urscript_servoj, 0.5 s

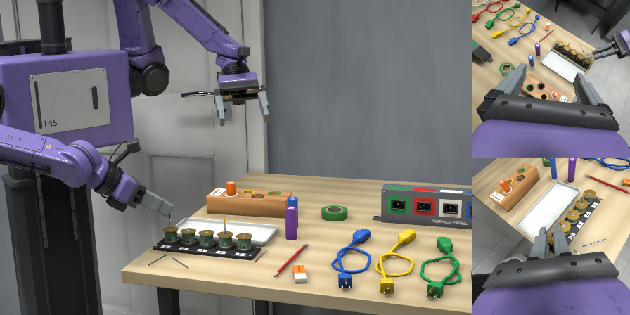R joints 95 39 67 104 120 22 -48, 509 30 869, 17 80 -58, 98 -21 0, 16. L joints 170 -19 -35 141 113 -71 72, 440 300 1018, 69 -36 -63, -49 -87 -3, 94. Torso joints 680. Camera 1689 -613 1298, -79 56 -24, 59 81 -4
servoj([1.6593, 0.6800, 1.1684, 1.8168, 2.0876, 0.3877, -0.8381]) # right
rq_move(213) # right
servoj([2.9603, -0.3274, -0.6196, 2.4673, 1.9786, -1.2399, 1.2507]) # left
rq_move(0) # left
set_torso([0.680])

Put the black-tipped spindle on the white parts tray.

servoj([1.6025, 0.6680, 1.1597, 1.7871, 2.1143, 0.3555, -0.8974]) # right
servoj([2.9643, -0.3297, -0.6207, 2.4664, 1.9739, -1.2411, 1.2572]) # left
set_torso([0.679])
